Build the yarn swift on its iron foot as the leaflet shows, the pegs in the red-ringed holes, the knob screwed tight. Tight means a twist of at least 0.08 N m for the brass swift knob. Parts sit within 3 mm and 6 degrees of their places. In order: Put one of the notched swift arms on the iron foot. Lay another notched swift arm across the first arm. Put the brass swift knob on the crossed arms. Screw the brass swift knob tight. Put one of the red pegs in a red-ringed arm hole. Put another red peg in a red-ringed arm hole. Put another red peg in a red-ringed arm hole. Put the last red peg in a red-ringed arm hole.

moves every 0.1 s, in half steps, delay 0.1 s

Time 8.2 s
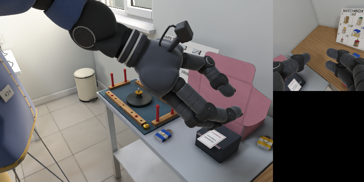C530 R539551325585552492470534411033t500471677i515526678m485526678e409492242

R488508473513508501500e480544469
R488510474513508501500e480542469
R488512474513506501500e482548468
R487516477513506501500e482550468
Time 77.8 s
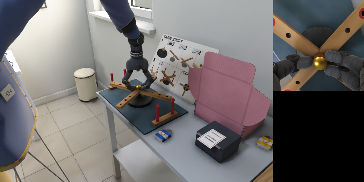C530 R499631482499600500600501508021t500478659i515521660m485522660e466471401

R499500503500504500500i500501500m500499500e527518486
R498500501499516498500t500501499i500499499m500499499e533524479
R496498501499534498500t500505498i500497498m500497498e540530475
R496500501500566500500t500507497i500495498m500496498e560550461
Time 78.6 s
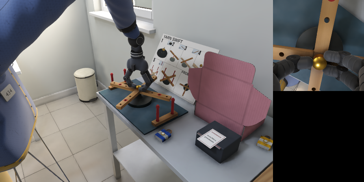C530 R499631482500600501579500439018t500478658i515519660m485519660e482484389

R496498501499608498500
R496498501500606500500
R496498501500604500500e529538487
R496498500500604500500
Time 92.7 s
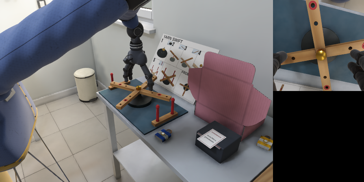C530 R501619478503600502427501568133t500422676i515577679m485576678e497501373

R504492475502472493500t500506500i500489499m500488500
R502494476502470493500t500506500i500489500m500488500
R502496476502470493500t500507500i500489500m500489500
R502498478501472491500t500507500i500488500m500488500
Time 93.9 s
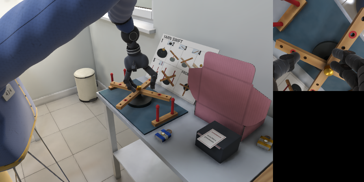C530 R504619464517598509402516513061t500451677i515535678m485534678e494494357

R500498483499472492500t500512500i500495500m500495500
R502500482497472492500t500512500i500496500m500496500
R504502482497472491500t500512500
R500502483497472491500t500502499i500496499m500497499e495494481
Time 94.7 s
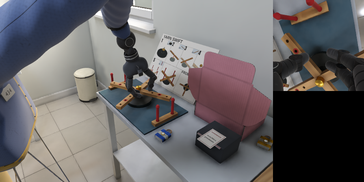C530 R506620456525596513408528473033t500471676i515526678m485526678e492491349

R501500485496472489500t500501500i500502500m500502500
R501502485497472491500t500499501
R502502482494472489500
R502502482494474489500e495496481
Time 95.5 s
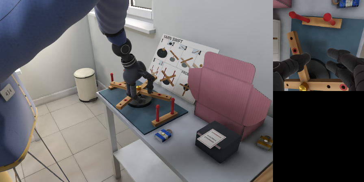C530 R507621449534592518431537438034t500471676i515528678m485527678e490489341

R502500482494474489500
R500502483494474489500
R502502482491474488500
R501502480491474488500
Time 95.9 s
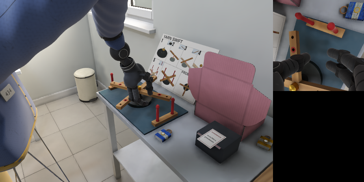C530 R508622446537591520445539426034t500471676i515528678m485527678e489489337

R501502480491474488500e495500476
R502502478491474488500
R503500480491474486500
R502502478491476486500
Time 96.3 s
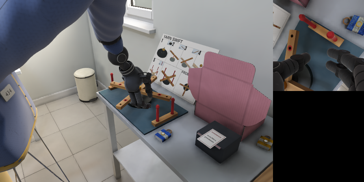C530 R509623441542588522466537414034t500471676i515528678m485528678e488489332

R502502478491476486500
R502502478491476486500
R504502475491476486500
R505504473491476486500e498510465
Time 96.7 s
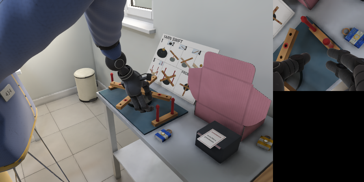C530 R511624436546585524486534407034t500471676i515528678m485528678e488490327

R506506470489476487500
R506508476490478489500e507528461
R511516483493484492500e523556457
R512518491496490495500e525558463
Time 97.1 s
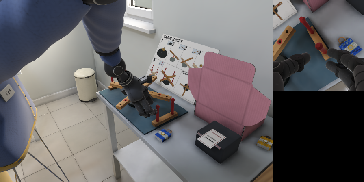C530 R513626430549583526503528404034t500471676i515528678m485528678e489495320

Re516536479
hold
hold
hold
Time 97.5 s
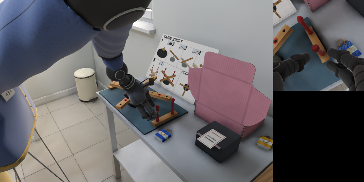C530 R514628430549583526505527404034t500471676i515528678m485528678e491499318

R498498501
R501500502t500504500i500496500m500496500
R505512507t500505500
R510526511i500496500m500496500
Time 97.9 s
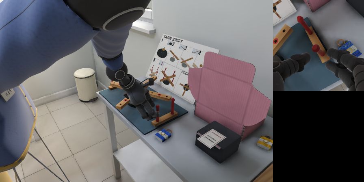C530 R514628430549583526505527404031t500473676i515526678m485526678e491499318

R512530510t500505500i500496500m500496500
R510522509t500505500i500496500m500496500
R506510504i500496500m500496500
R501502502t500505500i500496500m500496500
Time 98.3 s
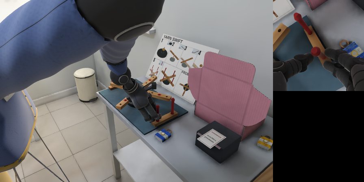C530 R517634432549583526505527404019t500480676i515521678m485521678e494504321

Rt500504500i500496500m500496500
Rt500504500i500496500m500496500
Rt500504500i500496500m500496500
Rt500504500i500496500m500496500
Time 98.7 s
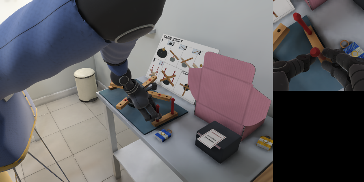C530 R517634432549583526505527404010t500484676i515516678m485516678e495504321

Rt500504500i500495500m500496500
Rt500499500i500501500m500496500
Rt500499500i500501500m500496500
Rm500495500
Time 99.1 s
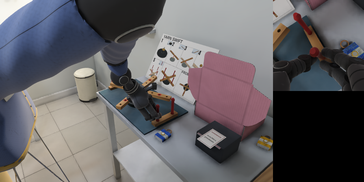C530 R517634432549583526505527404007t500485677i515516678m485512678e495504321

Rm500495500
R499494503t500502499i500498499m500500499
R497480503t500506498i500495498m500498499
R497462510t500509497i500492498m500497498e486478497
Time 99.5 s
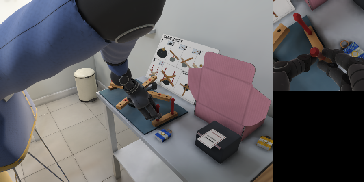C530 R517633432549583526505527404003t500486676i515516678m485509677e494503320

R501452536499496498500t500509497i500492498m500495498e489472517
R504448569499492498500t500507497i500492497e496474540
R504452590500488500500i500490496e502480551
R506454596500486500500t500505498e504484550
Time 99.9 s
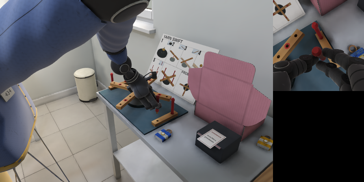C530 R518623444548583528510527404000t500489675i515516678m485505676e492497328

R505456594500486500500e504486550
R504460586500486500500e502490546
R502472568502490499500e502496535
R500486547502494499500
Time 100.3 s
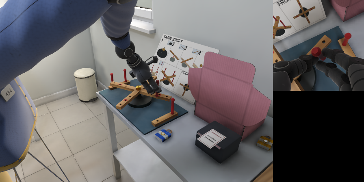C530 R519616461545583532518527405000t500489676i515516678m485504676e492493339

R498494524
hold
hold
R498498501
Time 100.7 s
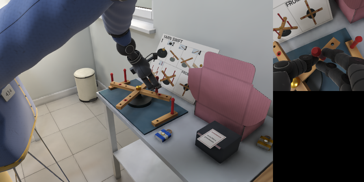C530 R519615464545583533519527406000t500489676i515516678m485504676e493493341

hold
R501498504
R504500505499500498500
R506500504
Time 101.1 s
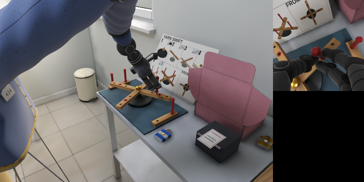C530 R520615464545583533519527406000t500489676i515516678m485504676e493494342

R506500504497500499500
R506498504497500499500
R507498506497500497500
R507500506
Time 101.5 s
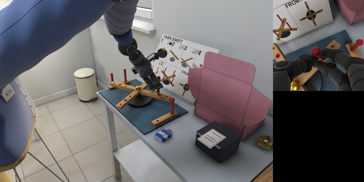C530 R522616465546583532520525405000t500489676i515516678m485504676e493493344

R505500507
R501502504
R499502503
R498502501
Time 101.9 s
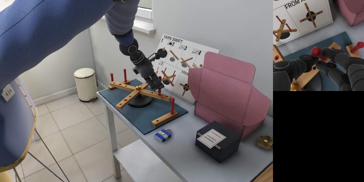C530 R523617466546583531520525405000t500489676i515516678m485504676e493494344

R496502501
R496506501
R496508501
R498510501
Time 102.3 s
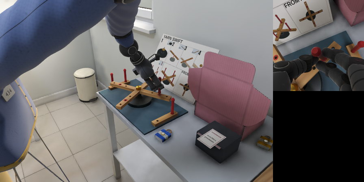C530 R523618466546583531520525405000t500489676i515516678m485504676e494495345

R498510501
R498506501
R498504501t500505498i500489496
hold
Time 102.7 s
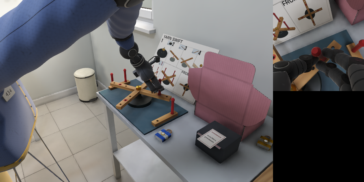C530 R523620466546583531520525405000t500489676i515516678m485504676e495496345

R496500501
hold
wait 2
R498498501
R496498500499504498500
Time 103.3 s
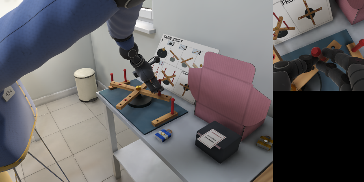C530 R523620466546583531520525405000t500489676i515515678m485504676e495496345

R494498496499508498500
R489498493500512500500
R488498490500516500500
R487498488500518500500
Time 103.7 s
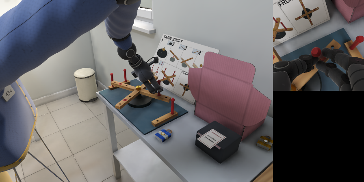C530 R521620464549583528512525404000t500489676i515515678m485504676e494495348

R485498488500520500500e491484533
R483498489497522499500e492482537
R481496490497522499500e492484541
R481498490500522500500e492488537
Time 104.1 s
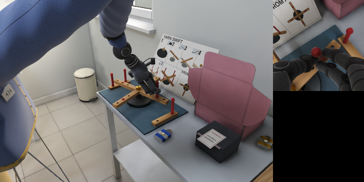C530 R518620461553583520498525403000t500489676i515515678m485504676e492491355

R481498490500522500500
R481498490497520499500
R485496493497518499500
R488498496500514500500
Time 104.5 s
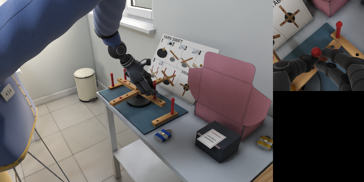C530 R515620458555582512484525404000t500489676i515515678m485504676e490488363

R490498497500510500500
R493498498
hold
R496498501498502501500
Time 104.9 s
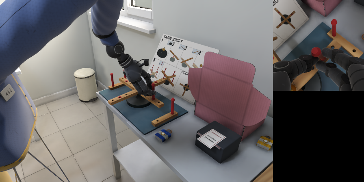C530 R514620458556582510480525405000t500489676i515515678m485504676e489488365

hold
R496498501500500500500
R498498501
hold
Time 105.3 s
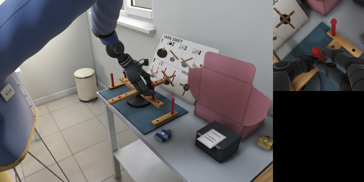C530 R514620458555583510479525405000t500489676i515515678m485504676e489487365

Rt500503499i500491497
Rt500501500i500497499
Rt500499500i500501500m500501500
Rt500498500i500502500m500503500
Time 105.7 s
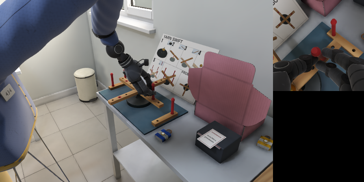C530 R514620458555583510479525405000t500488676i515516679m485504675e489488365

Rt500497500i500503500m500504501
Rt500496500i500504500m500505501
Rt500487500i500511500m500516502
Rt500486500m500518501
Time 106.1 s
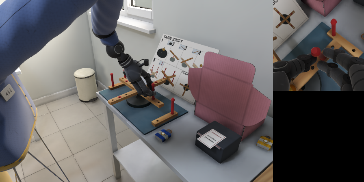C530 R514620458555583510479525405012t500482676i515521679m485511677e489488365

Ri500506499m500516501
Rm500509501
hold
hold
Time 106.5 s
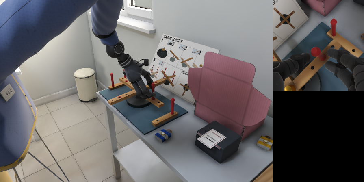C530 R514620458555583510479525405034t500471676i515527678m485527678e489488365

hold
Rm500501500
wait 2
R494494502
R485478499
R473458497
R473430497500494500500
R483416494500488500500e471458438
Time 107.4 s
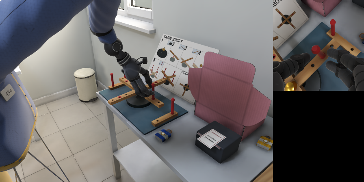C530 R511615457555583510480525405034t500471676i515527678m485528678e486483362

R516428475501482502500e483480397
R550456456501476504500e502514367
R575490442501472504500
R578516441503470501500
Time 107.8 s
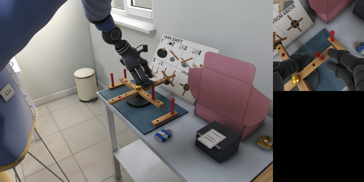C530 R516603451552583518493525403034t500471676i515527678m485528678e485482338

R572542446502470499500
R558558455504470499500
R535578472504474499500e528588415
R515588488504478499500e528580449
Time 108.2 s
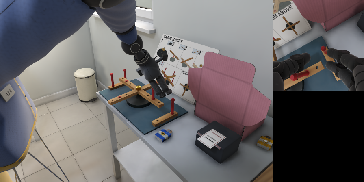C530 R531612441547583530514526405034t500471676i515527678m485528678e490499316

R506578504502486499500
R507558508502492499500
R503530508
hold
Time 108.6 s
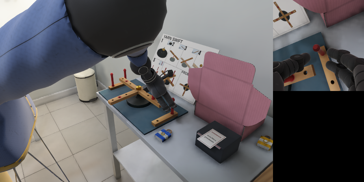C530 R533627441544583535522527406034t500471676i515527678m485528678e495509314

R496498501
hold
hold
hold
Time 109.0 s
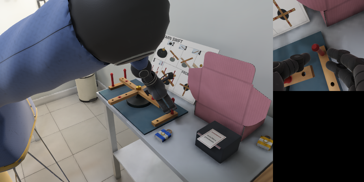C530 R533628441544582535523528407034t500471676i515527678m485528678e495509314

R499498503
hold
R499496503
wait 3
R503512508t500504500i500496500m500495500
R509526514499500498500
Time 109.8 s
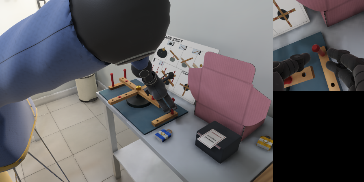C530 R533628441545582535523528407034t500471676i515527678m485528678e495510314

R512530515t500504500i500496500m500495500
R511522513t500504500i500496500m500495500
R505512507t500504500i500496500m500495500
Rt500504500i500496500m500495500
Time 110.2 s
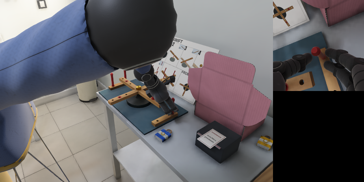C530 R536634444545582535523527407023t500477676i515522678m485521678e498513317

Rt500504500i500496500m500495500
Rt500504500i500496500m500495500
Rt500504500i500496500m500495500
Rt500504500i500496500m500495500
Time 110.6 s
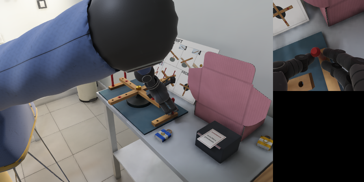C530 R536634444545582535523527407014t500481676i515518678m485516678e498513317

Rt500504500i500496500m500495500
Rt500504501i500496501m500495500
Rt500499500i500501500m500495500
Rt500502499i500498499m500499499
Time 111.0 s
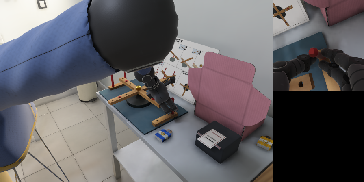C530 R536634444545582535523527407005t500485677i515515679m485510678e498513317

Rt500505497i500496497m500498498
R499494503t500508496i500493497m500496497
R499480503t500507497
R498462505i500493498e490480495
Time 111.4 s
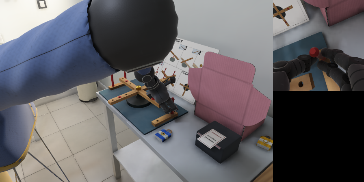C530 R536633444545582535523527407001t500487675i515514678m485506676e498513317

R497444520500498500500e488468507
R496436542t500504499e491464527
R500444568500498500500i500492497e500470551
R498460586500496500500e508480574
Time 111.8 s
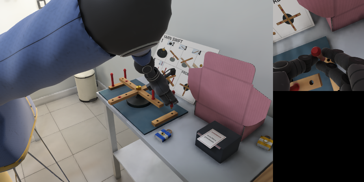C530 R536622449545582536524528407000t500488675i515515678m485505675e496505323

R495472596500496500500e513486581
R488476594500494500500e511490581
R478478591500494500500e508492578
R469476590e503490578
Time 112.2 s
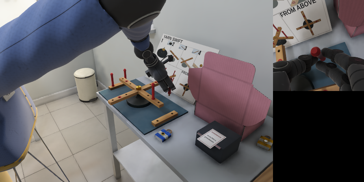C530 R535617469543582537527527408000t500488675i515515678m485505675e497501341

R460476587499496498500e501490577
R450478585501494497500e497488573
R446482580
R450490572500496500500
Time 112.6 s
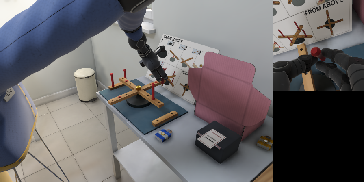C530 R527613484542582538530527408000t500488675i515515678m485505675e497499353

R462506553
R476516532
R488514513
Ri500491496m500499500
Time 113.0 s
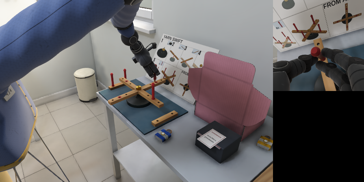C530 R519615496542582539531527409000t500488675i515515678m485505675e496499366

hold
R496498501
hold
hold
